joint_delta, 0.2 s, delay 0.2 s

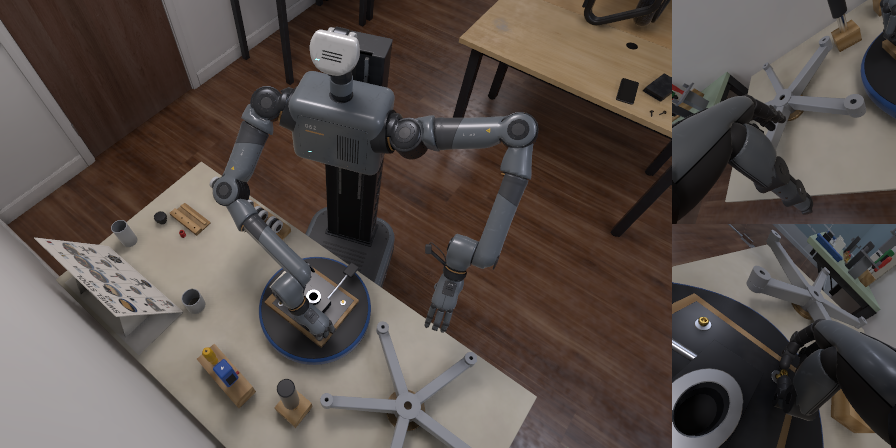R joints 52 22 -70 79 63 -44 -10, 557 102 85, 0 0 -100, 31 95 0, 1, tips 18 33 108, 25 56 109, 6 44 73, -13 40 65. L joints 63 118 -101 115 -93 14 -166, 420 427 201, -1 0 -100, -100 0 1, 96, tips 17 13 122, 29 -106 123, 6 -107 125, -18 -107 121. Torso joints 612. Base. Camera 1021 329 1516, -50 -18 -84, -33 94 -1

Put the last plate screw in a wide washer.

R500493498489501504496499t500501500i500500499m500500500r500500500 B500500500
